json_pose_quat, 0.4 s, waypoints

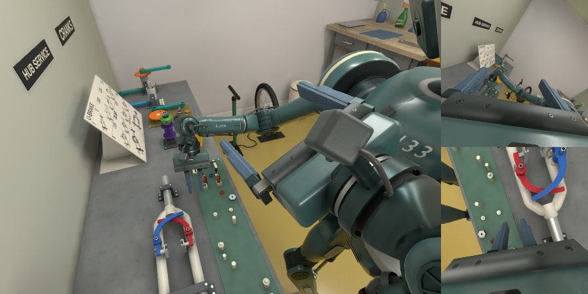R 484 -208 929, -4 40 -92, 99 12 1, 25. L 338 69 1357, 37 -92 -7, -85 -37 38, 110. Base. Camera 404 309 1518, -1 -77 -63, -100 6 -5
{"right": {"position": [0.484, -0.208, 0.929], "rotation": [0.152, -0.649, -0.732, -0.139], "gripper": 0.025}, "left": {"position": [0.338, 0.069, 1.357], "rotation": [0.484, 0.675, -0.282, 0.480], "gripper": 0.110}, "base": [0.000, 0.000, 0.000]}

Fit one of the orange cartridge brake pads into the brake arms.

{"right": {"position": [0.409, -0.310, 0.911], "rotation": [-0.004, -0.615, -0.788, 0.004]}}
